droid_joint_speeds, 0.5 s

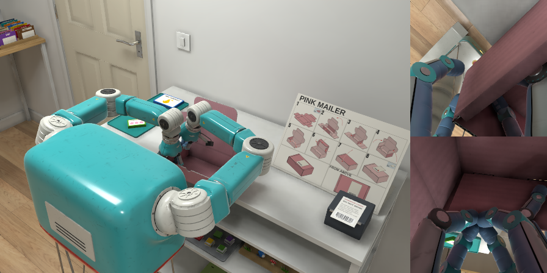R joints 88 20 -70 83 -96 64 119, 467 107 80, 12 46 -88, -79 58 19, 5, tips 0 -9 122, 6 0 120, 0 9 120, -7 0 122. L joints 76 36 -67 113 -98 99 92, 375 99 32, 1 7 -100, 100 4 1, 42, tips 0 28 123, 28 0 123, 0 -28 123, -28 0 123. Torso joints 384. Base. Camera -483 -709 968, 66 50 -56, 61 -80 1

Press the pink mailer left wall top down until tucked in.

[0.00, 0.00, 0.00, 0.00, 0.00, 0.00, 0.00, 1.00, 0.000, 0.000, 0.000, 0.000, 0.000, 0.000, 0.000, 0.000, 0.000, 0.000, 0.000, 0.000, 0.00, -0.03, -0.01, -0.02, -0.01, 0.00, 0.01, 0.61, 0.000, 0.000, 0.000, 0.003, 0.000, 0.000, 0.000, -0.003, 0.000, -0.004, 0.000, 0.000, 0.000, 0.000, 0.000, 0.000]
